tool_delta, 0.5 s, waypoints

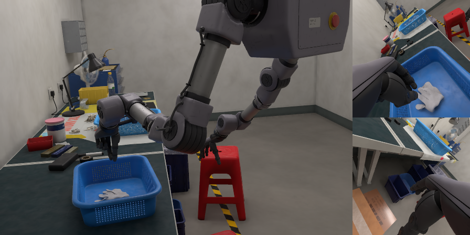R 125 630 1648, 0 100 0, -61 0 79, 96, tips 15 -12 123, 26 105 124, 5 106 125, -16 106 122, -40 102 103. L -246 437 1220, 0 100 0, 35 0 -93, 3, tips 15 -38 124, 21 -56 125, 5 -56 126, -11 -40 66, -27 -37 59. Base. Camera 611, -1 24 97, 100 6 0

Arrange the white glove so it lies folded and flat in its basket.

R500500500 L503477527500500493511t500507500i501492500m500493500r500500500l500500500 B500500500
